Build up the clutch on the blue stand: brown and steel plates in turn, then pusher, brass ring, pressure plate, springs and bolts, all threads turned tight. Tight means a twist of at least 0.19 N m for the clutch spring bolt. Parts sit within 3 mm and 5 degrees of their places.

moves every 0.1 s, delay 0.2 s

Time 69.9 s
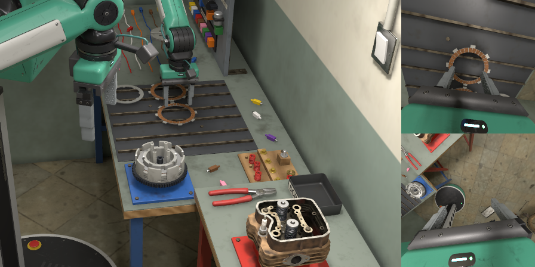C534 R466663493500600500480500402110e385634454 L497775690500600500402500479064e467669761

L498514501
L499514501
L500513501
L499508500
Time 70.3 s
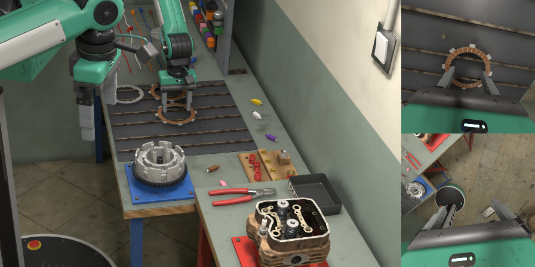C534 R466663493500600500480500402110e385634454 L496781691500600500402500479064e467671760

L499504500500500500512
hold
hold
hold
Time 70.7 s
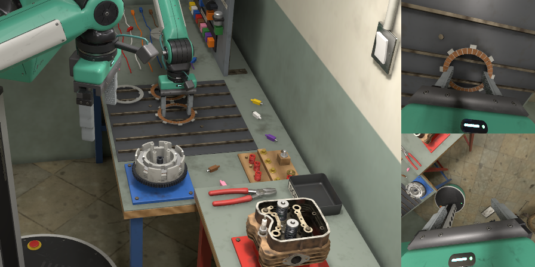C534 R466663493500600500480500402110e385634454 L496785691499600500402500479073e469673759

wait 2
L499492499
L499484496
L497476484e505493499
L495472471e512498493
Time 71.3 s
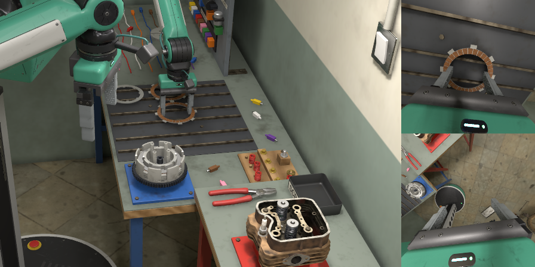C534 R466663493500600500480500402110e385634454 L496783690500600500402500479073e468673759

L494472460e520503486
L494477455
L494479453
L493479452
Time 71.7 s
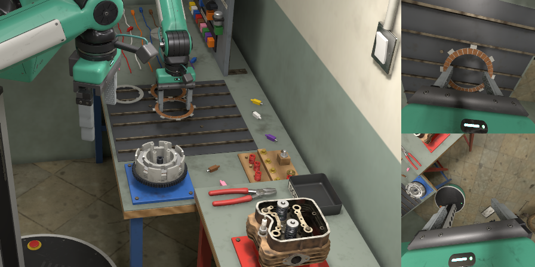C534 R466663493500600500480500402110e385634454 L495772677500600500402500479073e473672757

L492479452
L493479452
L493479452e531510462
L493481452e531508458
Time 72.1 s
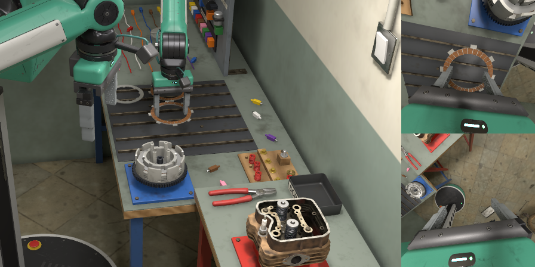C534 R466663493500600500480500402110e385634454 L492763656500600500402500478073e485677745

L493484451e529510454
L493488450e526512451
L492492450e523513449
L492496450e519513448
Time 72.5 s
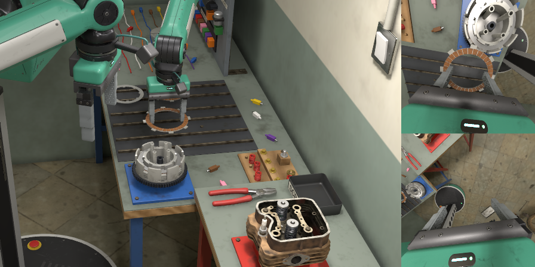C534 R466663493500600500480500402110e385634454 L491756635500600500402500478073e498682728

L493498453e515512450
L494499459e511509457
L495502473
L497504488
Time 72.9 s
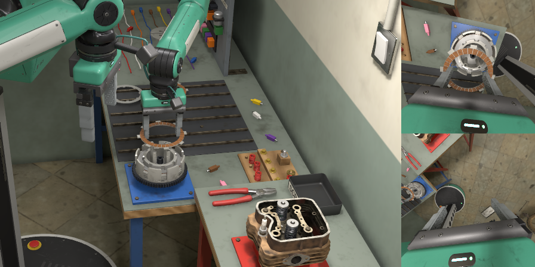C534 R466663493500600500480500402110e385634454 L488754614500600500402500478073e507687706

L499505497
L500503501
hold
L499500501
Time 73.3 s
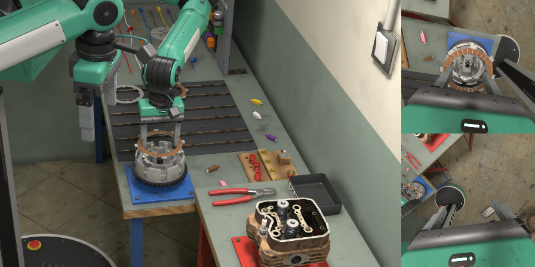C534 R466663493500600500480500402110e385634454 L488756608500600500402500478073e508689697

hold
hold
hold
hold
L500499502
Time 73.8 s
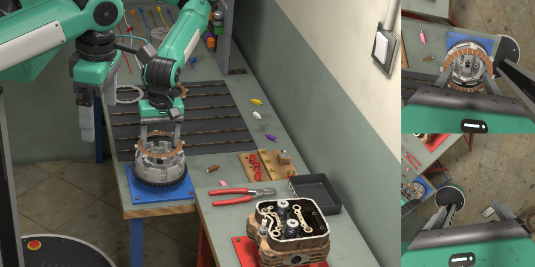C534 R466663493500600500480500402110e385634454 L488757608500600500402500478073e508690697

hold
L499499502
hold
hold
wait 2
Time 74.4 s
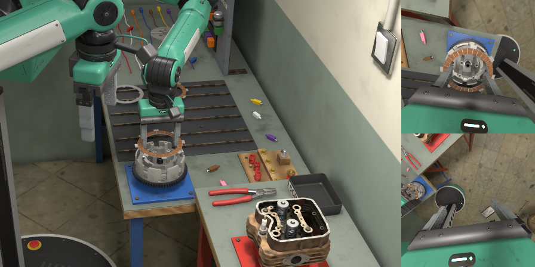C534 R466663493500600500480500402110e385634454 L488757608500600500402500478073e508690698

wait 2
L500504501
L500510501
L500512501
L499511500
L499512501
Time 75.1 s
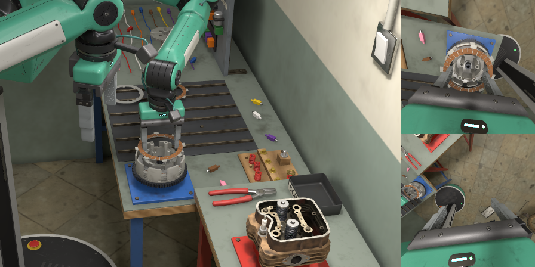C534 R466663493500600500480500402110e385634454 L488759608500600500402500478073e508691698

L499512501
L499508501
L499503501
hold
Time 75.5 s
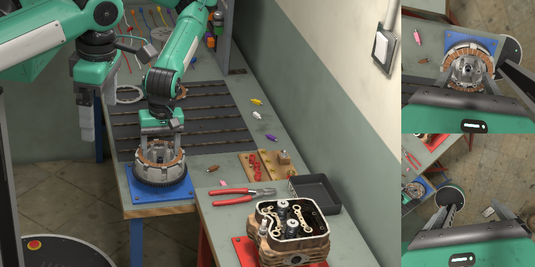C534 R466663493500600500480500402110e385634454 L488765608500600500402500478073e507693697

hold
L500499501499500500490
L500499501499500500490
L499499501500500500493
